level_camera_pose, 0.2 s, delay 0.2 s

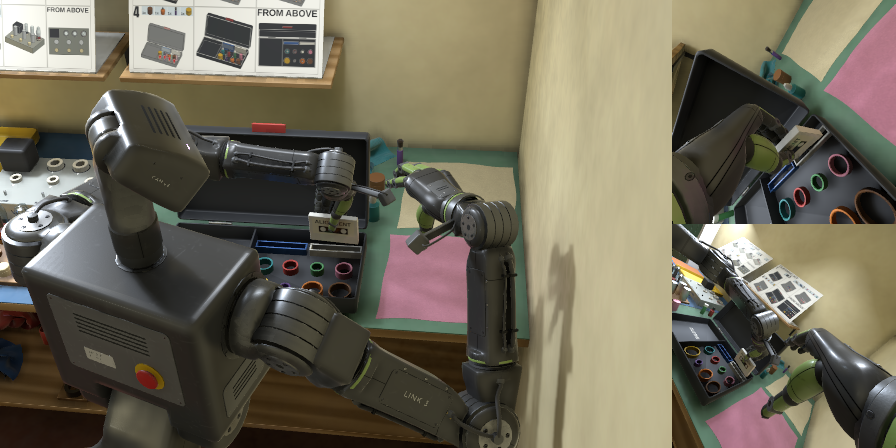R 86 842 1057, -25 83 49, -38 -55 74, 96, tips 15 -12 123, 21 106 124, 4 106 125, -13 107 122, -28 104 102. L -41 1036 1277, -26 97 4, -29 -4 -96, 7, tips 14 -34 124, 21 -56 125, 4 -55 125, -13 -53 122, -28 -53 109. Base. Camera 1953, -2 63 77, 100 4 0
R522711514475583549462445574096t500500500i500500500m500500500r500500500l500500500 L490759569474597504471496404007t500500500i500500500m500500500r500500500l500500500 B500500500

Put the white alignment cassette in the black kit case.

R522710514475583549462445574096 L490761570475597505472497404000t498483494i499509497m501503499r501504498
